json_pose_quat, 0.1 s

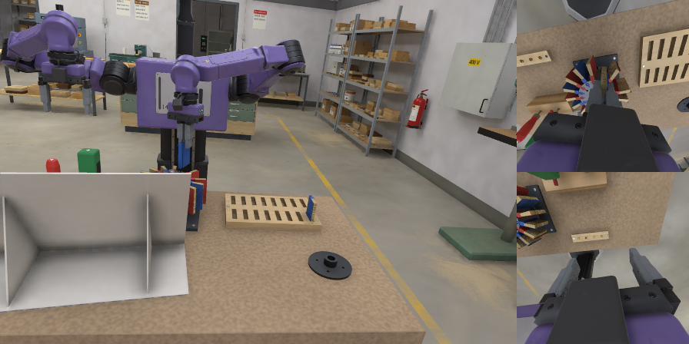R 370 -318 289, 0 0 -100, 0 -100 0, 94. L 406 11 212, 0 0 -100, 42 91 0, 11. Base. Camera 1401 19 515, -91 21 -36, 18 98 10
{"right": {"position": [0.370, -0.318, 0.289], "rotation": [0.000, -1.000, -0.001, -0.001], "gripper": 0.094}, "left": {"position": [0.406, 0.011, 0.212], "rotation": [0.001, -0.214, -0.977, -0.001], "gripper": 0.011}, "base": [0.000, 0.000, 0.000]}

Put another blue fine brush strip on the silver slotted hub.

{"left": {"position": [0.405, 0.010, 0.207], "rotation": [0.000, -0.216, -0.976, 0.000], "gripper": 0.000}}
